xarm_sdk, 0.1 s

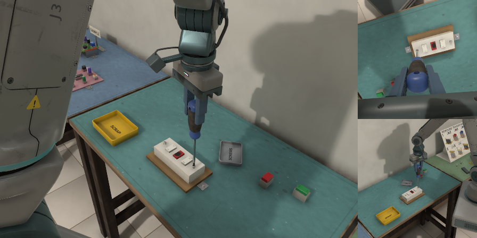R 473 -80 218, 2 -1 -100, 62 79 1, 31. Base. Camera -13 -214 589, 75 26 -61, 34 -94 2
arm.set_servo_cartesian([473.3, -80.1, 218.4, 179.6, 1.1, 141.8])
arm.set_gripper_position(239)
base.move(0.0, 0.0, 0.0)

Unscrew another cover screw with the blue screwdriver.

arm.set_servo_cartesian([470.6, -83.2, 215.3, 180.3, 0.5, 172.9])
arm.set_gripper_position(168)
